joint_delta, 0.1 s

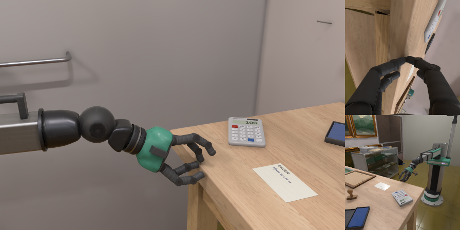R joints 6 110 110 -5 -30 -11, 955 -114 8, 85 -14 -50, 52 21 83, 0, tips 18 -1 143, 18 15 148, -18 41 147, -18 -13 144. Torso joints 681. Camera 664 -710 422, 33 86 -40, 93 -36 0

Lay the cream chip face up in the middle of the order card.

R500500500500501500500t500502498i500495498m500500500r500501500
